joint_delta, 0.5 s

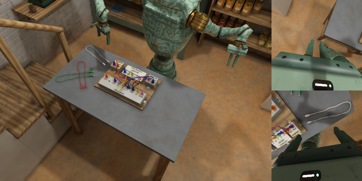R joints 93 72 -91 127 -130 103 -146, 389 -312 196, 10 -2 -99, -17 -98 0, 110. L joints -45 9 103 138 131 -126 26, 59 533 239, 48 18 -86, 34 -94 0, 20. Torso joints 364. Base. Camera 1137 643 1195, -44 -38 -81, -65 76 0

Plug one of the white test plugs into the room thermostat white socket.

R443452541293679547626449 B500500500
